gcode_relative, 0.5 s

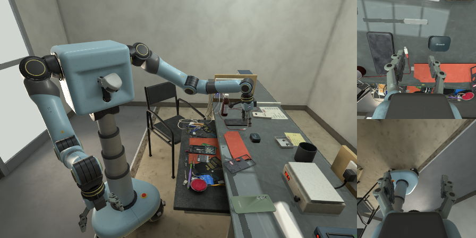R 514 -241 99, -1 0 -100, 0 -100 0, 104. L 524 630 149, 12 14 -98, 74 -67 0, 57. Camera 1007 -306 732, -66 56 -49, 65 76 -1

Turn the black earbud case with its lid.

T2 G91 G1 X42.9 Y-34.3 Z45.8 A13.0 B-11.6 C-1.0 S85.6
